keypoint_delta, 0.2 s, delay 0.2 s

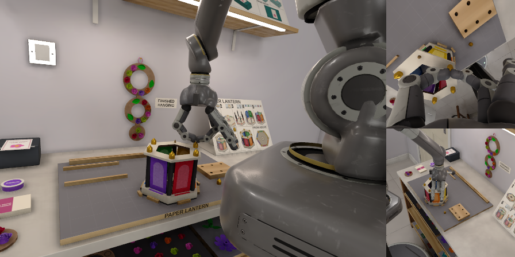R 28 187 669, 4 100 -1, 99 -4 -16, 0, tips 0 -12 157, 30 118 162, 0 8 159, -30 115 165. Base. Camera 351, 2 21 98, 100 -10 0

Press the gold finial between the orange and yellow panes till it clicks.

R501516498500500499500500499t500503500i500496503m500494499r500501499 B500500500
